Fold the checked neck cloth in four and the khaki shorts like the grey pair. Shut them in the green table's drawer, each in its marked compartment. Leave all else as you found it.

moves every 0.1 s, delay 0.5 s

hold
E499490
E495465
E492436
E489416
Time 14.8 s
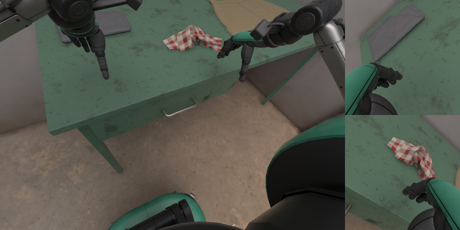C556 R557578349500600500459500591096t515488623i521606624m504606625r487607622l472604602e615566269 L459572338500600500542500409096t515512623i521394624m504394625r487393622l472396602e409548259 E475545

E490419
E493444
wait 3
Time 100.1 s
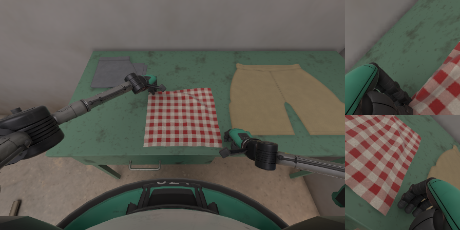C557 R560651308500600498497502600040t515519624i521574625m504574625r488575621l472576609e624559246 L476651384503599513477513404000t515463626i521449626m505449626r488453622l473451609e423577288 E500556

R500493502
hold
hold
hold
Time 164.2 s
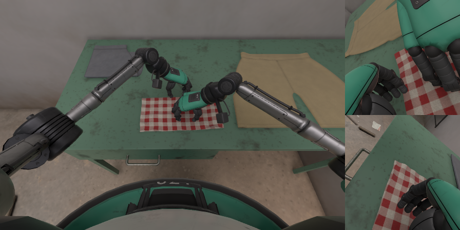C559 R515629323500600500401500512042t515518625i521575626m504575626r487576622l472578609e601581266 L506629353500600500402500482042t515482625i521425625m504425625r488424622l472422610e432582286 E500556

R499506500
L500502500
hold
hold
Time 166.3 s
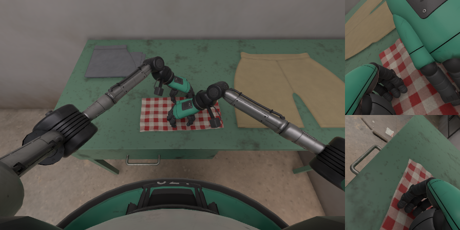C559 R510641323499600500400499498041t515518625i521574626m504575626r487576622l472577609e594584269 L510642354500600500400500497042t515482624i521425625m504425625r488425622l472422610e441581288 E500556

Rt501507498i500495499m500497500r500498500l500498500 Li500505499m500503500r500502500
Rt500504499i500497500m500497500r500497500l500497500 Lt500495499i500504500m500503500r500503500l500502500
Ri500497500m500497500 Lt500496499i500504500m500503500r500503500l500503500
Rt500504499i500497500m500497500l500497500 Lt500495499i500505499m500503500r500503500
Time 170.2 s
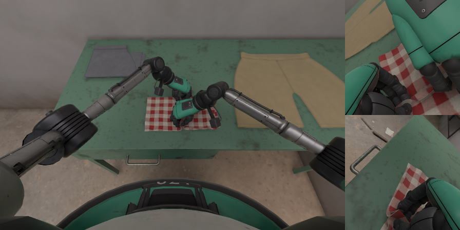C559 R510641323499600500400499498000t515541623i521556625m505556624r487553622l472554609e594584269 L510642354500600500400500497000t516458622i521444624m504444624r488447622l473445610e441581288 E500556

R500478500t502516493i499489496r500499500 L500477500t501486494
R501477500 L501477500e495492506
R503477500 L503476500
R504477499 L504477500
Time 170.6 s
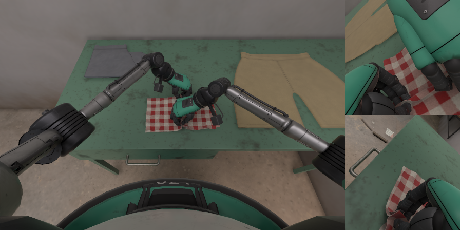C559 R510636323500600500400500498000t515541623i521556625m505556625r487552622l472554609e595583269 L510636354500600500400500497000t516458622i521444625m504444624r488447622l473445610e439581288 E500556

R506478499 L506477500
R507477500 L507477501
R507477500 L507477501
R507478499 L507478501
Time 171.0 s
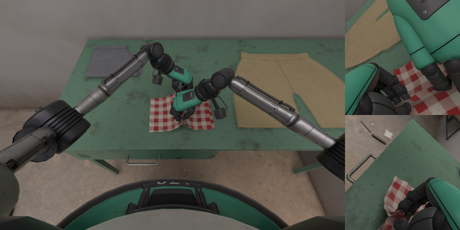C559 R510627323500600500400500498000t515541623i521556625m504556625r487552622l472553609e596581270 L510627354500600500400500497000t516458622i521444625m504444624r488447622l473446610e437579290 E500556

R507478499 L507478500
R507477499 L508477500500501500500
R507477499 L508477500
R507478500 L508478500
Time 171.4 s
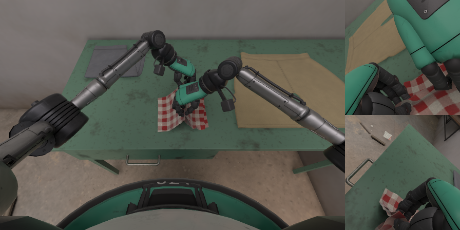C559 R513618323500600500400500498000t515541623i521556625m504556625r487551622l472553609e599578271 L512618354500600500400500497000t516458622i521444625m504444624r488447622l473446610e437576292 E500556

R507479500 L507478501
R507481500 L507481501
R507484500499500499500 L506483500
R505488500 L505488500
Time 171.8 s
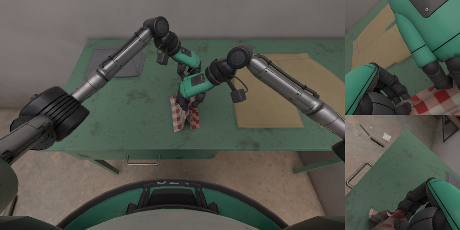C559 R515608323500600500400500498000t515541623i521556625m504556625r487551622l472553609e601575272 L515609354500600500400500497000t516457622i521444625m504444624r488447622l473446610e438573294 E500556

R503491500 L503491500
hold
hold
R500500499 L500500500
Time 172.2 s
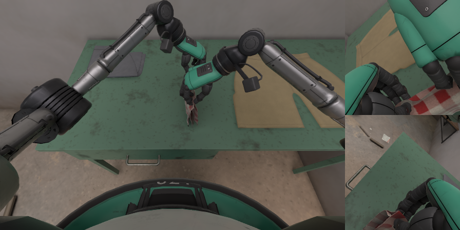C559 R518600323500600500400500498000t515541623i521556625m504556625r487551622l472553609e603572273 L519600354500600500400500498000t516457622i521444625m504444624r488447622l473446610e440569297 E500556

hold
hold
hold
hold
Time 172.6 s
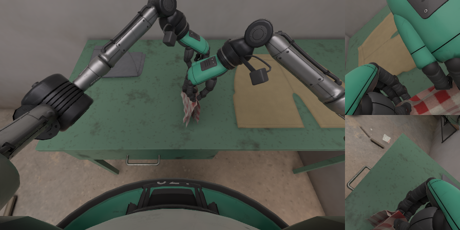C559 R520596323500600500400500498000t515541623i521556625m504556625r487551622l472553609e604570274 L520596354500600500400500498000t516457622i521444625m504444624r488447622l473446610e441568298 E500556

hold
hold
hold
hold
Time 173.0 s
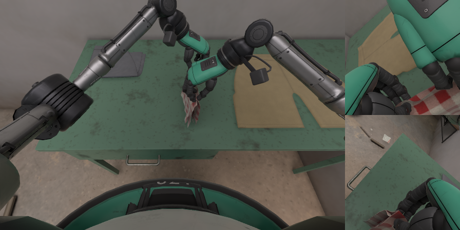C559 R520596323500600500400500498000t515541623i521556625m504556625r487551622l472553609e604570274 L520596354500600500400500498000t516457622i521443625m504444624r488447622l473446610e441568298 E500556

hold
hold
hold
hold
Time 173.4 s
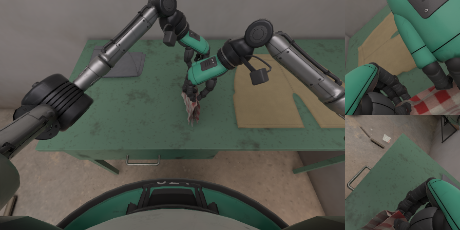C559 R520596323500600500400500498000t515541623i521556625m504556625r487551622l472553609e604570274 L520596354500600500400500498000t516457622i521443625m504444624r488447622l473446610e441568298 E500556

hold
hold
hold
hold
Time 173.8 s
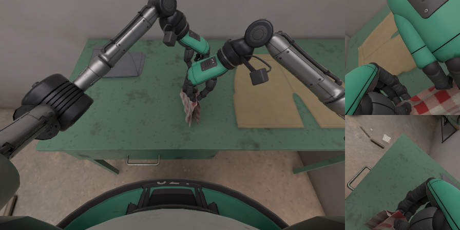C559 R520596323500600500400500498000t515541623i521556625m504556625r487551622l472553609e604570274 L520596354500600500400500498000t516457622i521443625m504444624r488447622l473446610e441568298 E500556

hold
hold
hold
hold
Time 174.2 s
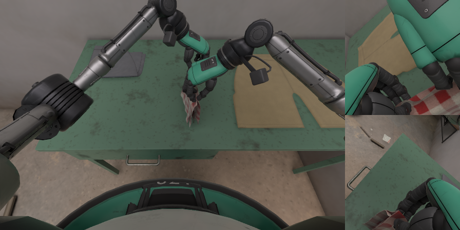C559 R520596323500600500400500498000t515541623i521556625m504556625r487551622l472553609e604570274 L520596354500600500400500498000t516457622i521443625m504444624r488447622l473446610e441568298 E500556

hold
hold
hold
hold
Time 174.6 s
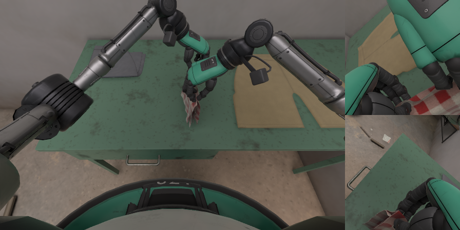C559 R520596323500600500400500498000t515541623i521556625m504556625r487551622l472553609e604570274 L520596354500600500400500498000t516457622i521443625m504444624r488447622l473446610e441568298 E500556

hold
hold
hold
hold
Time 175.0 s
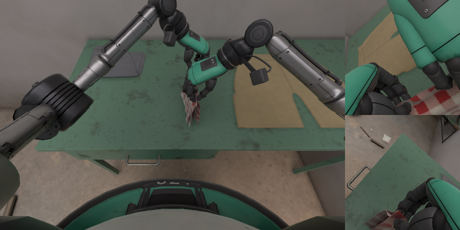C559 R520596323500600500400500498000t515541623i521556625m504556625r487551622l472553609e604570274 L520596354500600500400500498000t516457622i521443625m504444624r488447622l473446610e441568298 E500556

R495501499 L495501500
R490504499500500499500 L490503500500500499500
R483507499500500498500 L483507500500500498500
R478509500500500497500 L477509500500500497500
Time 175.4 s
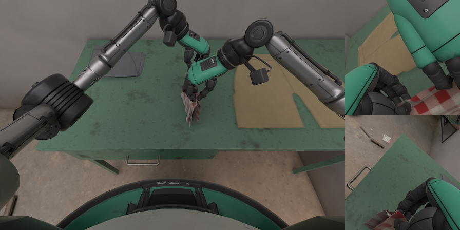C559 R520596323500600500400500498000t515541623i521556625m504556625r487551622l472553609e604570274 L520596354500600500400500498000t516457622i521443625m504444624r488447622l473446610e441568298 E500556

R472512499500500497500 L472512500500500496500
R468515499500500496500 L468514500500500496500
R467517499501500495500 L467517499500500496500
R467518499501500495500 L467518499500500495500
R468519498500500495500 L468519499500500495500
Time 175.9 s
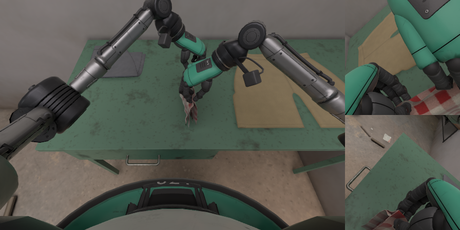C559 R516598323502600500400502498000t515541623i521556625m504556625r487551622l472553609e601571276 L516598354501600500400501498000t516457622i521443625m504444624r488447622l473446610e438569296 E500556

R468520498500500495500 L468520499500500495500
R469521499501500495500 L469521500500500494500
R469522499501500494500 L470522500500500494500
R470523499501500494500 L471522500500500494500
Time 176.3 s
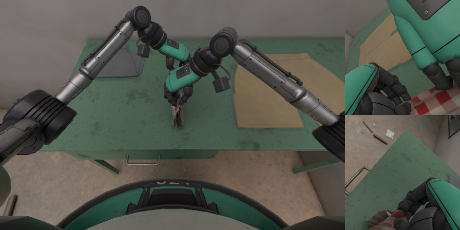C559 R505604323507600500400507497000t515541623i521556625m504556625r487551622l472553609e592575281 L505603354506600500400506498000t516457622i521443625m504444624r488447622l473446610e429574291 E500556

R471524499500500494500 L471523500500500494500
R472524499500500494500 L472524500500500494500
R471524499501500494500 L472524499500500494500
R470524499501500494500 L471523499500499494500
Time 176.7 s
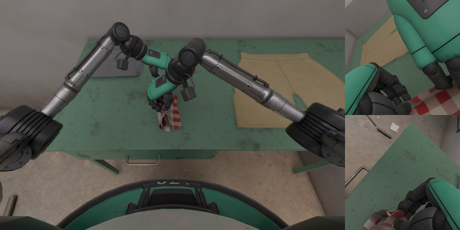C559 R492612322515599500401515497000t515541623i521556625m504556625r487551622l472553609e580577286 L492612354514599500401514498000t516457622i521443625m504445624r488447622l473446610e421579285 E500556

R470524499501500493500 L471523500500500493500
R470523499501501493500 L470523500500500493500
R470522499501501493500e462490505 L471522500500500493500
R473518498500500494500e464485507 L473517500501500493500
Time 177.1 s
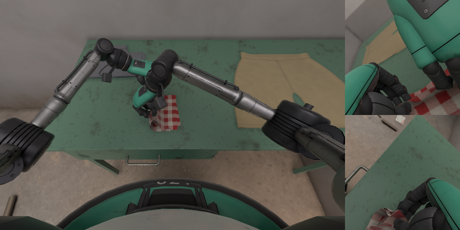C559 R480621322523597500403523497000t515541623i521556625m504556624r487551622l472553609e567578289 L480621353523597500403523498000t516457622i521443625m504445624r488447622l473446610e417582279 E500556

R476514499500500494500e466483505 L476513500501500494500
R481509499500500495500e472486502 L482508500500500495500
R486506499501500497500e479489501 L488505500500500497500
R493503500 L494501500
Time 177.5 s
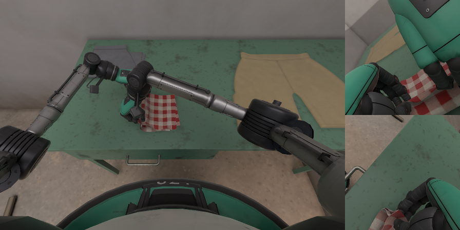C559 R469631322533594500406533498000t515541623i521556625m504556624r487551622l472553609e552578290 L469631353532595500405532498000t516457622i521443625m504445624r488447622l473446610e415584275 E500556

L498499500500500500500
R500500500500500500500
hold
hold
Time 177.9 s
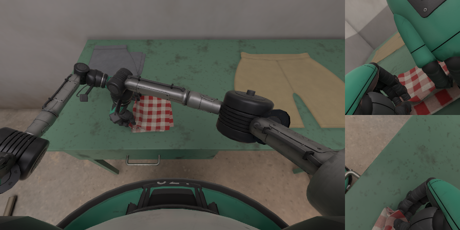C559 R460637321541591500409541498000t515541623i521556625m504556624r487551622l472553609e538572292 L460637353540592501408540498000t516457622i521443625m504445624r488447622l473446610e415584275 E500556

hold
R499500499500500499500 L499500500500500499500
R498501499t501508496i500495498m500500499r500505500l500505501e495495502 L498501500t500494497i499504498m500499500r499496500l499495500
R496501500500500498500t500494500i500506500m500507500r500511500l500510501e493493502 L496501500500500498500t499508501i500495500m500492501r500492500l499490500
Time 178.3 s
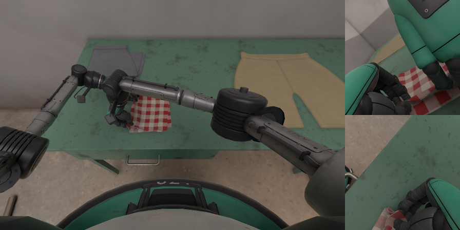C559 R457638321542591501409542498000t515541623i521556625m504556624r487551622l472553609e535570292 L457638353542591501409542498000t516457622i521443625m504445624r488447622l473446610e415584276 E500556

R496501500t500485502i500512501m500512501r500515500l500512500e491493502 L495501500500500498500t499517503i500489501m500488502r500487500l499487500
R495501500500500498500t500483502i500513501m500511501r501509500l501512499 L495502500500500498500t499518503i500488501m500489501r500491500l500490500
R496501501500500498500t500489501i500507500r500507500l500509499 L496501500500500498500t500511501r500492500l501493499
R496501500500500498500t500496500m500502500l500505500 L497501499500500498500i500498500m500498500
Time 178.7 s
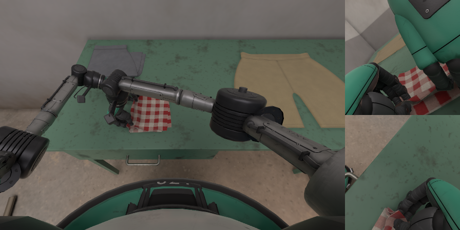C559 R457638321543590501410543498000t515541623i521556625m504556624r487551622l472553609e534570292 L457637353542591501409542498000t516457622i521443625m504445624r488447622l473446610e415584276 E500556

R497501500 L497501499
Rr500501500 L498501499500500499500l500499500
L499500500
hold
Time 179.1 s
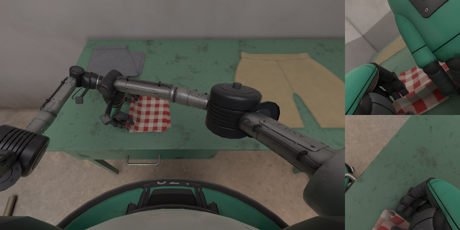C559 R455638321546589501411546498026t515527624i521567626m504568625r488566622l472568609e531567293 L455638353545589501411545498026t515473625i521432625m504432625r488435622l472432610e415583276 E500556

hold
hold
R499499500t500499500i500502500m500501500r500502500l500501500 L500499500t500501500i500499500m500499500r500499500l500499500
R497496500t500493500i500507500m500507500r500507500l500507500 L498496500t500506500i500493500m500493500r500493500l500493500
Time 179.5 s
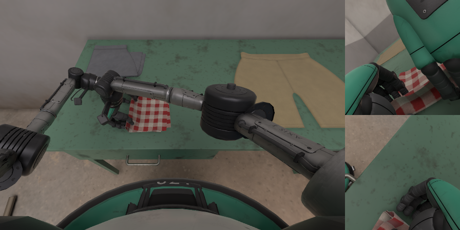C559 R454639321547588501412547498028t515525624i521568625m504569625r487569622l472571609e528567292 L454639352547588501412547498029t515475624i521432625m504431625r488431622l473429609e415583277 E500556

R495492499t500492500i500508500m500508500r500508500l500508500 L496492499t500508500i500492500m500492500r500492500l500492500
R492487499 L493487499
R490483499 L491483499r500497500
R488478500 L489479499i500499500e486494496
R488477500 L489478499
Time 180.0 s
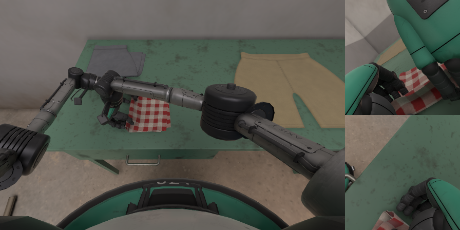C559 R454639321547588501412547498029t515525624i521568625m504569625r487569622l472571609e528567292 L454638353547588501412547498029t515475624i521432625m504431625r488431622l472429609e415583277 E500556

R491479500e494486503 L489479500500500501500
R495482500500500501500e500487507 L491482500499499502500
R499486500500500503500e508492508 L494486500499497503500
R503489501500500505500 L496489501499495504500
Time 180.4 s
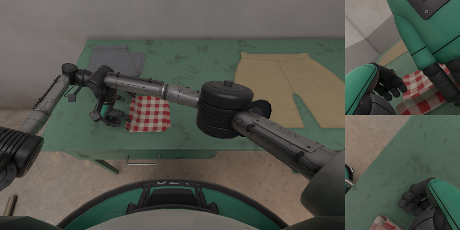C559 R451633321547588501412547498044t515517624i521576625m504577625r487577622l472579609e526565292 L451633352547588501412547498044t515483624i521424625m504423625r488423622l472421609e413583276 E500556

R506490501500499505500 L497490501499495505500
R508491501499499505500 L497491502498495505500
R510491502499499505500 L497491502498495505500
R512492503499500505500e524498509 L497492503499494505500
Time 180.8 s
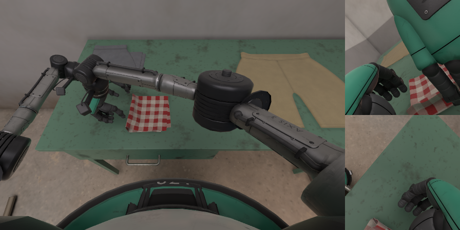C559 R447625321546589501411546498045t515517624i521576625m504577625r487577622l472579609e523559293 L447624352545589501411545496045t515483624i521423625m504423625r488423622l472421609e408580274 E500556

R514492503500500505500e526494511 L498492503499494505500
R517492503500499505500e528495510 L498492504499495505500
R520493504499499505500 L498492505499495505500
R522493505499499505500 L499493506499495505500
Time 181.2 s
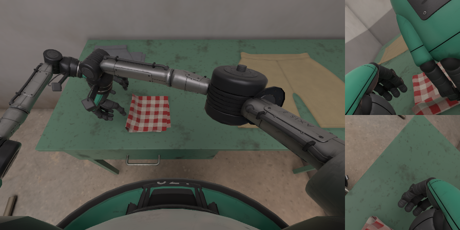C559 R449621322539592501408539497045t515517624i521576625m504577625r487577622l472579609e530559296 L445621353539592502409539489045t515483624i521423625m504423625r488423622l472421609e404579271 E500556

R524494505499500506500 L499494506498495505500
R526494505500500506500 L499494507498495505500
R530495506500500505500 L499494507499494505500
R532495507499499505500 L499495508499494506500
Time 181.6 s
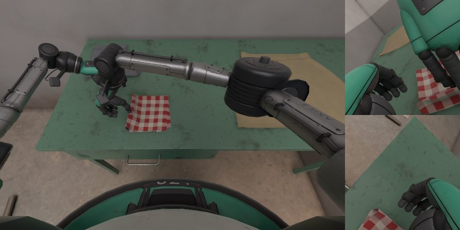C559 R454618323533594502406533496045t515517624i521576625m504577625r487577622l472579609e541558300 L444618354532595503407533482045t515483624i521423625m504423625r488423622l472421609e401578270 E500556

R535496507499499505500 L499496508499495505500
R538496507499499505500 L500495509499495505500
R542496507499499505500 L500496510498495505500
R545496509500499505500 L501496510498495505500
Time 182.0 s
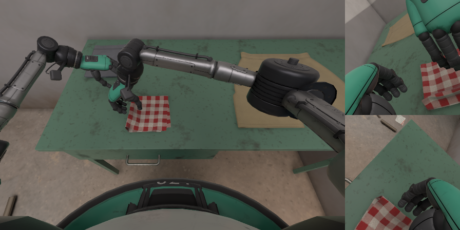C559 R465615325524597501403524495045t515517624i521576625m504577625r487577622l472579609e554560301 L443615358525597503407525474045t515483624i521423625m504423625r488423622l472421609e400576270 E500556

R548497509500500505500 L501497510499495505500
R550498509499500505500 L500497511499495506500
R553498509499499504500 L500497512499495506500
R555498510499499504500 L501498512499495505500
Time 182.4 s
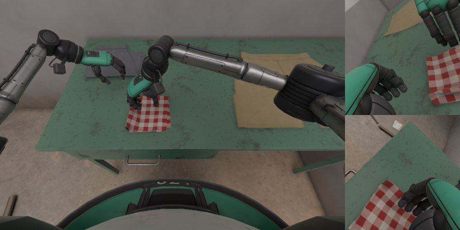C559 R478614328518598501402518494045t515517624i521576625m504577625r487577622l472579609e570561299 L442614361518598503407518467045t515483624i521423625m504423625r488423622l472421609e400575272 E500556

R554499509499499504500 L502499512499495504500
R551499508499500504500 L501499511499495504500
R544500507500500503500 L500499509499496504500
R537499506500500503500 L501499507499497503500
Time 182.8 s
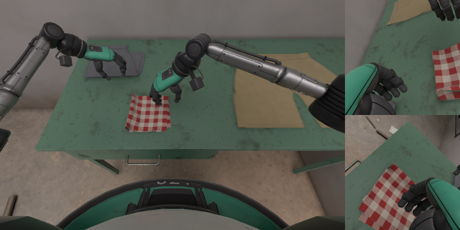C559 R497613331510600501401510493045t515517624i521576625m504577625r487577622l472579609e587562293 L442613365510599502409510460045t515483624i521423625m504423625r488423622l472421609e401573276 E500556

R528500505 L501499506500498502500
R521500504499499501500 L500500504500499502500
R511500502 L500500502
R504500500500500500500
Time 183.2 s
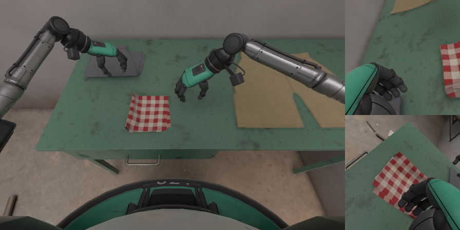C559 R521612335503600500400503492045t515517624i521576625m504577625r487577622l472579609e601561283 L442612370503600500412503453045t515483624i521423625m504423625r488423622l472421609e404571279 E500556

hold
hold
hold
R500499500 L500499500
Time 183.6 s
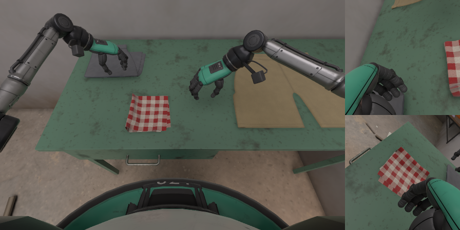C559 R531612337500600500400500492045t515517624i521576625m504577625r487577622l472579609e607560278 L442612372500600500413500450045t515483624i521423625m504423625r488423622l472421609e405570282 E500556

Re501499502 Le498501500
Re502501502 Le497504501
R500499499e503505502 Le496507501
R499498500e503508502 L500498500e496509501
Re503510503 Le496511502
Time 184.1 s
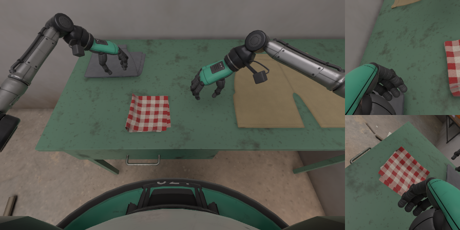C559 R532612337500600500400500492045t515517624i521576625m504577625r487577622l472579609e608560278 L442612373500600500413500451045t515483624i521423625m504423625r488423622l472421609e405570282 E500556

R500499500e503511503 Le495513502
Re504513503 Le495514503
Re504514504 Le495515504
R500498500e504515504 L500498500e495516504
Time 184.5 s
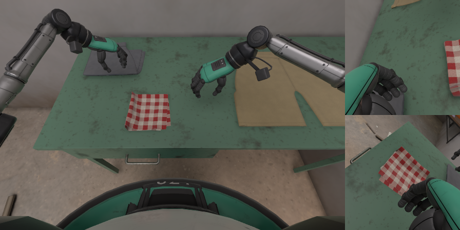C559 R532609336500600500400500492045t515517624i521576625m504577625r487577622l472579609e608557277 L442609372500600500413499450045t515483624i521423625m504423625r488423622l472421609e404568281 E500556

Re504516505 Le495517505
Re503516505 Le495518505
Re503516506 Le495517506
Re503516506 Le495517506
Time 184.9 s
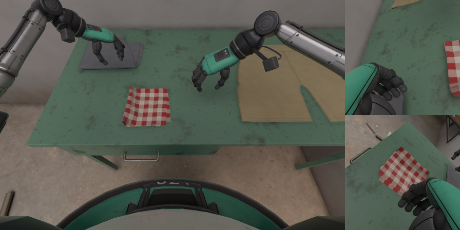C560 R532602334500600500400500492045t515517624i521576625m504577625r487577622l472579609e610554276 L442602370500600500413500450045t515483624i521423625m504423625r488423622l472421609e403566280 E500556

Re503517507 Le495518507
Re503518507 L499499499e495519507
Re502519508 Le496519508
R499499499e502519508 Le497518508
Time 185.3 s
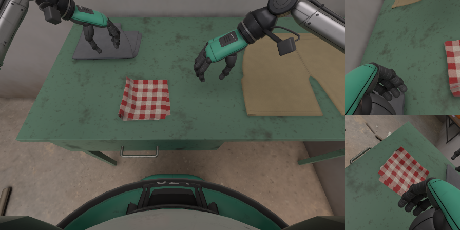C562 R532592331500600500400500492045t515517624i521576625m504577625r487577622l472579609e611551274 L442591366500600500413500450045t515483624i521423625m504423625r488423622l472421609e401563279 E500556

Re502518508 Le497517509
R500500500e501517508 L500500500e497517509
Re501516508 Le498515508
R500500500e501513507 Le498513507
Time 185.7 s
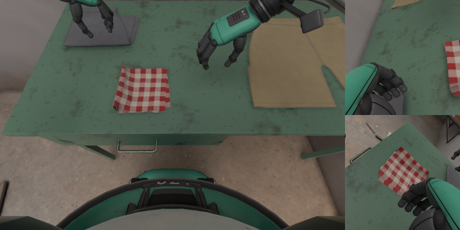C565 R532581326500600500400500492045t515517624i521576625m504577625r487577622l472579609e613547273 L442580362500600500413500450045t515483624i521423625m504423625r488423622l472421609e399560277 E500556

Re501511506 L500500500e499510506
Re500509505 Le499509505
hold
R500502499e500505503 L500501499e500505502
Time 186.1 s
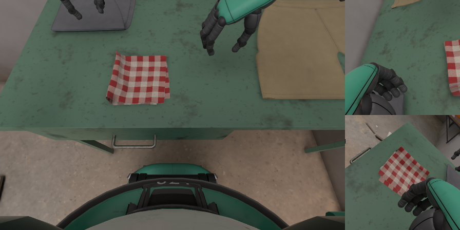C567 R532571322500600500400500492045t515517624i521576625m504577625r487577622l472579609e613545272 L442571358500600500413500450045t515483624i521423625m504423625r488423622l472421609e397558277 E500556

hold
R500502500
R500499501
hold
